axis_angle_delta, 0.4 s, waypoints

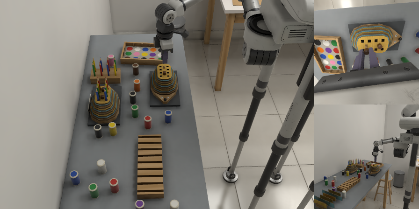R 562 -208 143, 0 -1 -100, -16 99 -1, 14. Base. Camera 642 919 1032, -3 -69 -72, -100 4 0

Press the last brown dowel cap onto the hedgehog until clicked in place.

position: 0.2 -0.1 -2.5; rotation: 1.00 -0.03 0.00 0.5; gripper: 0.4
base: 0.0 0.0 0.0
